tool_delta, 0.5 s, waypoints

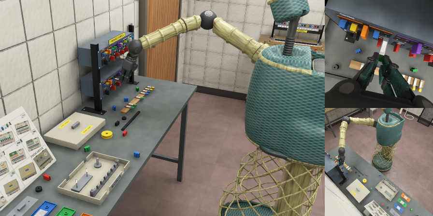R -211 799 1902, -31 94 12, 34 0 94, 13. Base. Camera 1851, 2 46 89, 100 -4 0

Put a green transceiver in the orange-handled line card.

R513500506500500500487 B500500500
